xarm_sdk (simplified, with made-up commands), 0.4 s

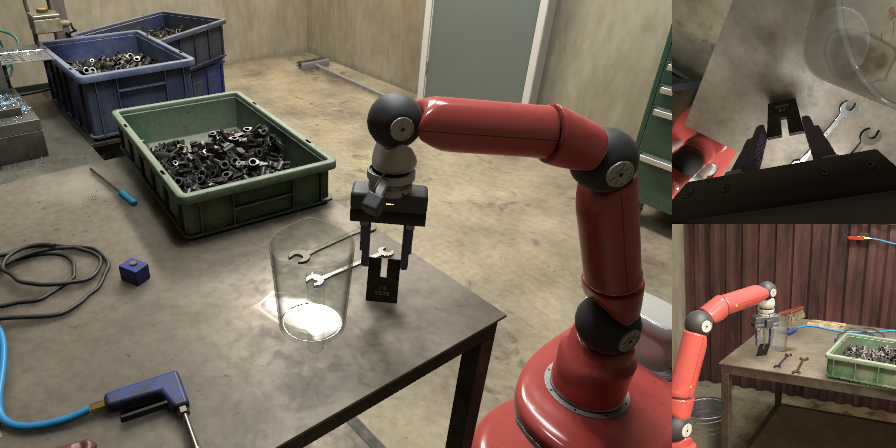R 486 -181 847, 4 4 -100, 72 -70 0, 50. Camera 1005 372 1359, -52 -68 -51, -80 60 2
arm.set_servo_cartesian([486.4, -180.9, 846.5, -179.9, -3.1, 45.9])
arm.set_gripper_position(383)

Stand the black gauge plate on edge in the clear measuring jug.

arm.set_servo_cartesian([475.2, -194.4, 880.8, -181.4, 16.8, 49.2])
arm.set_gripper_position(306)
